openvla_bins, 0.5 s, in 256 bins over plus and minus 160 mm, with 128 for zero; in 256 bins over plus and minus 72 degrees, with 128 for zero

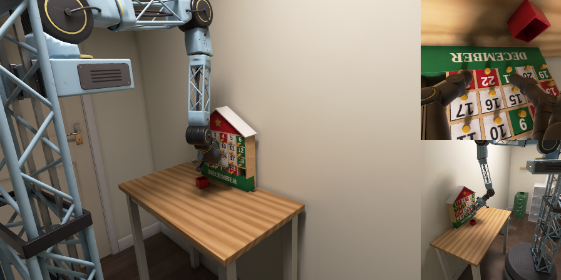R 35 128 1259, 30 53 79, -80 -31 51, 61, tips 0 -43 176, 30 125 157, 0 41 178, -30 125 157. Camera 562, -7 -97 -25

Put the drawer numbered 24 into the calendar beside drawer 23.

99 133 135 98 78 109 104 128 128 128 128 128 128 128 128 128 128 128 128
